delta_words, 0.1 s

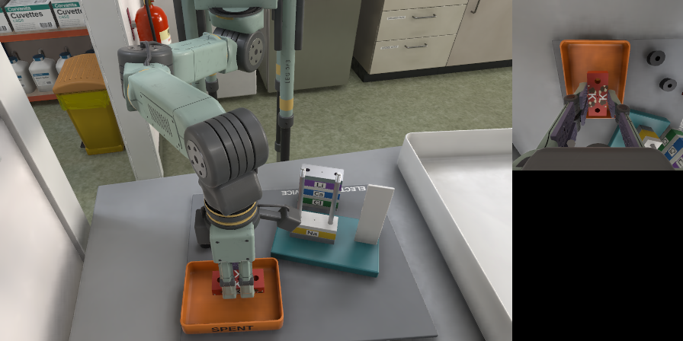R -36 491 310, 0 100 0, -5 0 100, 31. Base. Camera 559, -1 67 74, 100 2 0

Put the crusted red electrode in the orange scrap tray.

R down 18 tipaway 0 close 11 B500500500
